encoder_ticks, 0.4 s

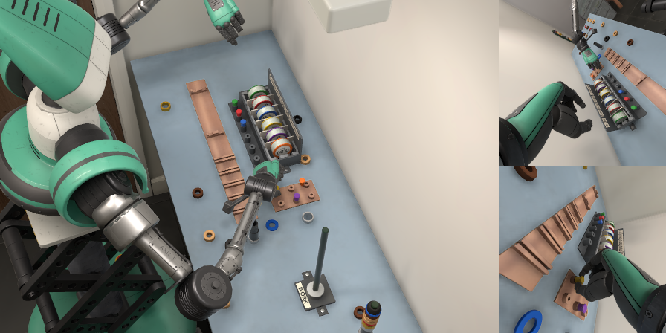R joints 40 59 -56 111 62 -37 -47, 496 -157 31, 48 -8 -87, 17 99 0, 5, tips 15 33 124, 15 61 125, 6 44 74, -10 40 66, -21 39 60. L joints 56 33 -15 96 80 -100 -70, 540 183 285, 40 -7 -91, 17 98 0, 16, tips 15 -25 124, 15 -68 126, 6 -44 74, -10 -40 66, -21 -39 60. Torso joints 243. Base. Camera -47 -1054 1540, 27 53 -80, 89 -46 0
2502,2720,1407,3307,2754,1631,1515,5,15,33,124,15,61,125,6,44,74,-10,40,66,-21,39,60,2685,2419,1878,3139,2958,905,1247,16,15,-25,124,15,-68,126,6,-44,74,-10,-40,66,-21,-39,60,243,0,0,2048

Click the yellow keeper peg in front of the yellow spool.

2502,2719,1407,3306,2754,1631,1514,0,17,49,119,18,45,120,6,44,72,-10,40,64,-21,39,58,2685,2419,1878,3139,2958,905,1247,16,15,-26,124,15,-68,126,6,-43,74,-10,-40,65,-21,-39,60,243,0,0,2048
